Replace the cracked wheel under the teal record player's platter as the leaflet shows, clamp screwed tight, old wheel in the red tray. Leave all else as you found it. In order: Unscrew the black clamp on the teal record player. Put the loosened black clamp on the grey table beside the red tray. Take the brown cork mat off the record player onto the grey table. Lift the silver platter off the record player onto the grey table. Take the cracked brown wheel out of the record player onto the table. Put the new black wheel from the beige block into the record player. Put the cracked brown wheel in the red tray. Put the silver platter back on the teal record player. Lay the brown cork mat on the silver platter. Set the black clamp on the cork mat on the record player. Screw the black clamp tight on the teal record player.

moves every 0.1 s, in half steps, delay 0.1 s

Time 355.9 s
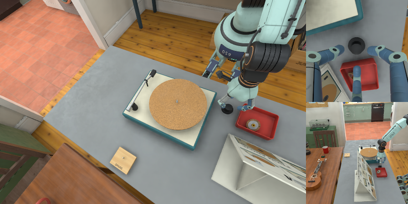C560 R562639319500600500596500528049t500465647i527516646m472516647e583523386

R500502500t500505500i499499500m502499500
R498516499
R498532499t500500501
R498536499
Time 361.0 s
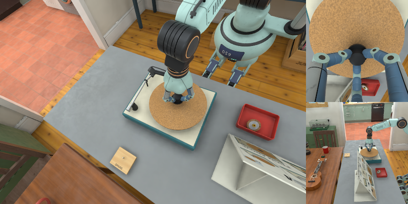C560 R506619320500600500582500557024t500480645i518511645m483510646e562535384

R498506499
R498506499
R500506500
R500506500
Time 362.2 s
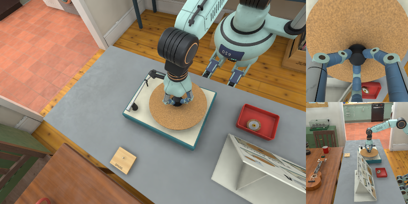C560 R506623319500600500582500557024t500480645i518511645m482510646e561536383

R500502500
hold
Ri471482479m530483479
hold
R500500500500502500500
R500500500500518500500
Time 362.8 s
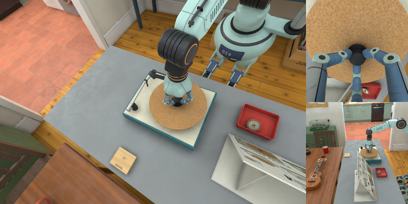C560 R506624319500600500582500557024t500480645i518511645m482510646e561536383

R500500500500540500500
R500500500500570500500
R500500500500594500500
R500500500500604500500
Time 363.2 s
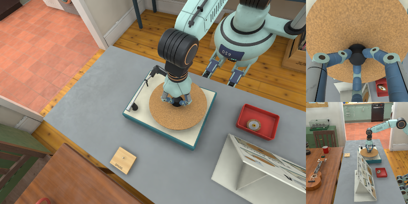C560 R506624319500600500598500521024t500480645i518510645m483510645e561536383

R500500500500606500500
R500500500498608499500
R500500500498606499500
R500500500500606500500
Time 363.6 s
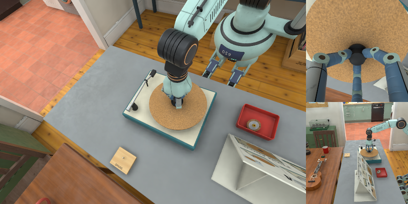C560 R506624319500600500583500444024t500480645i518510645m483510645e561536383

R501500498500608500500
R501500498500608500500
R500500500498606499500i470485480m528482480
R501500498498606499500
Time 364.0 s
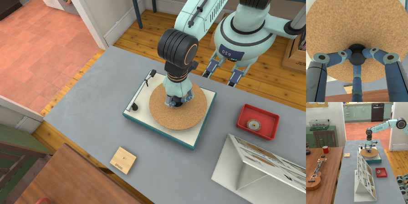C560 R506624319500600500518500402024t500480645i518510645m483510645e561536383

R501500498500608500500
R501500498500606500500
R501500498500608500500
R500500500500608500500
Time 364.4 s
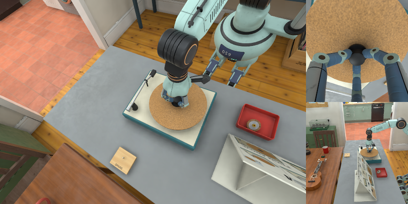C560 R506624319500600500441500419024t500480645i517510645m482509646e561536383

R498500499500606500500
R500500497499608502500
R501500498499608502500
R500500500497606500500t500524487i472483480m530484480
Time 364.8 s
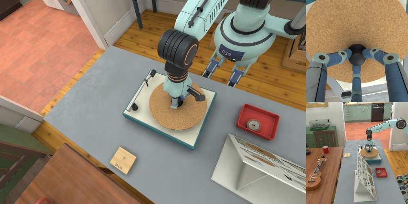C560 R506624319500600500401500486024t500480645i517511645m482509646e561536383

R498500499498608499500
R498500499500606500500
R498502499500606500500
R498502499500606500500
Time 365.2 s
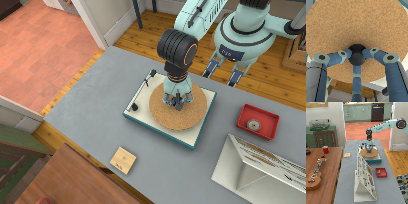C560 R506624319500600500421500561024t500480645i518510645m483510646e561536383

R498500499500608500500
R500500500500604500500
R500502500499608502500
R498502499502606501500
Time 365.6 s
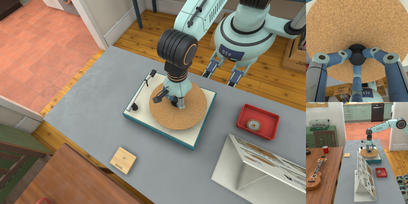C560 R506624319501600500489500599024t500480645i518510645m483510646e561536383

R500500500500598500500
R500500500500562500500
hold
hold
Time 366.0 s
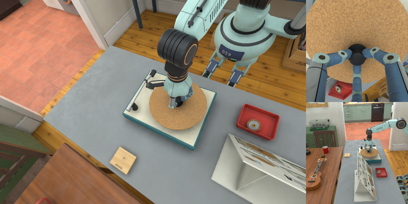C560 R506624319500600500545500589024t500480645i518510645m483510646e561536383

Ri470484480m529482480
R500502500500500500500t500518491i477488486m523486486
Rt500506497i491495496m508495496
Rt500499500i501500500m499501500
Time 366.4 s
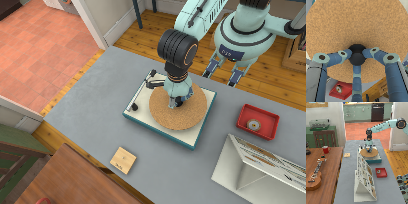C560 R506624319500600500545500589025t500480645i518510645m483510646e561536383

Rt500497500i502501500m498502500
Rt500495500i504502500m496502500
Rt500491500i507504500m492505500
Rt500492501i507504501
Rt500495501i504503501m495503501
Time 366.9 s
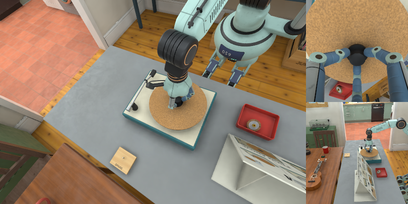C560 R506624319500600500545500589035t500474645i523513646m478513646e561536383

hold
hold
R500500500500474500500
R500500500500444500500
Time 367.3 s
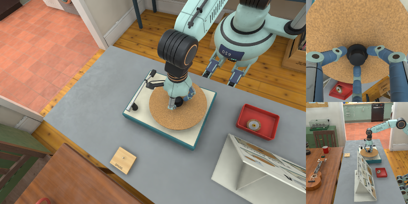C560 R506624319500600500543500590046t500469646i527516647m473516647e561536383

R500498500500418500500
R500498500500402500500
R500500500500396500500
R500500500500396500500
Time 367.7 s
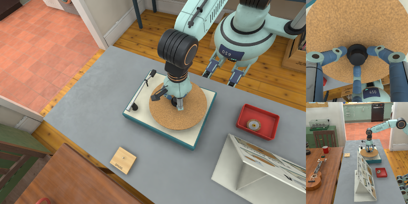C560 R506624319500600500481500598046t500469646i527516647m473516647e561536383

R500500500500396500500
R500500500500394500500
R500500500500396500500
R500500500500396500500
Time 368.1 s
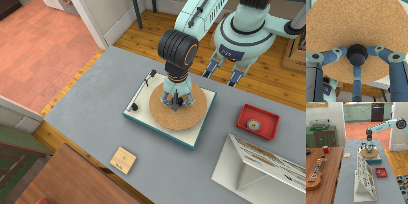C560 R506624319500600500417500555046t500469646i527516647m473516647e561536383

R500500500500394500500
R500500500500394500500
R500500500500394500500
R500500500500396500500
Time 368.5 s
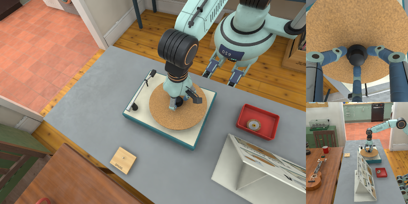C560 R506624319500600500402500480046t500469646i527516647m473516647e561536383

R499500502502394501500
R499500502502394501500
R500498500500392500500
R501498498501394498500
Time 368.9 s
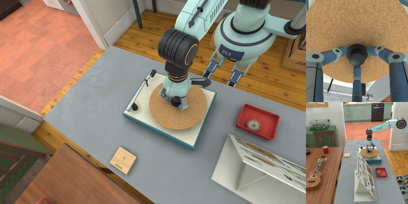C560 R506624319500600500446500416046t500469646i527516647m473516647e561536383

R500500500500394500500
R498502499500396500500
R500500500502396501500
R500500500502394501500
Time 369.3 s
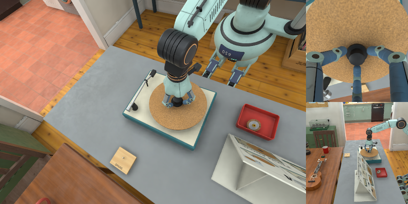C560 R506624319500600500522500402046t500469646i527516647m473516647e561536383

R500500500500396500500
R500500500500396500500
R500500500500394500500
R500498500500394500500
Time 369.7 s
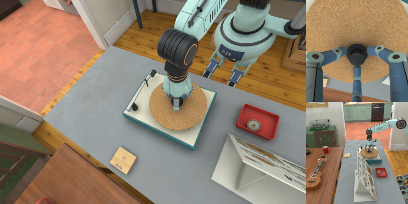C560 R506624319500600500584500446046t500469646i527516647m473516647e561536383

R500500500502392501500
R500500500502394501500
R500500500500394500500
R500500500500402500500
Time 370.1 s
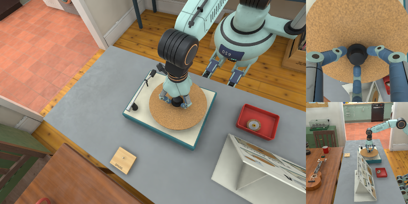C560 R506624319500600500597500523046t500469646i527516647m473516647e561536383

R500500500500440500500
R500500500500478500500
R500500500
hold
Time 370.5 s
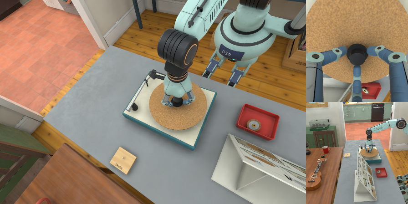C560 R506624319500600500582500557046t500469646i527516647m473516647e561536383

Rt500505500i496497500m505497500
hold
Rt500505500i496497500m505497500
Rt500505500i496498500m505497500
Rt500505500i496498500m505497500
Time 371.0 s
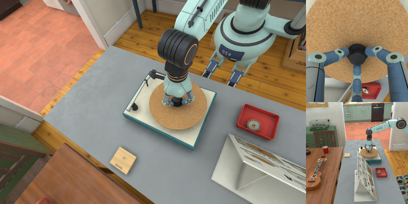C560 R506624319500600500582500557036t500474646i523513647m477513647e561536383

Rt500505500i496498500m505497500
Rt500505500i496498500m505497500
Rt500504499i494497498m506496497
Rt500513493i482490490m518489489
Rt500523487i471484480m529483479
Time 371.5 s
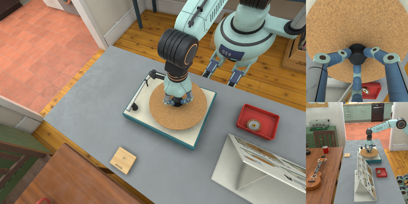C560 R506624319500600500582500557027t500479647i520511647m482511648e561536383

Rt500525485i469482477m532482476
Rt500524486i470482478m531482477
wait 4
R499496502
hold
hold
R500496500500518500500
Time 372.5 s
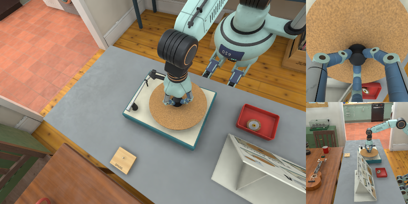C560 R506624319500600500582500557024t500480645i518510646m483510646e561536383

R500496500500542500500
R499496502500572500500
R499496502500596500500
R500496503500606500500t500521489i472485482m527482481
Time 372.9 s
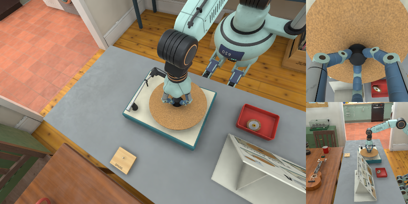C560 R506624319500600500595500530024t500480645i519510646m484511646e561536383

R502496501500606500500t500523487i469483479m530481478
R502496501500606500500
R500496500500608500500
R500496500500608500500
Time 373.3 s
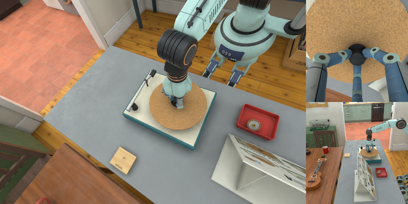C560 R506624319500600500588500453024t500480645i518510646m483510646e561536383

R502496501500610500500
R502496501500608500500
R500496500500606500500
R501496498500608500500
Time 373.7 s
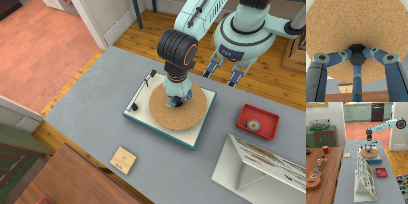C560 R506624319500600500528500404024t500480645i518510646m483511646e561536383

R501496498500608500500
R501496498500608500500
R500496500499606502500
R500496500497606500500
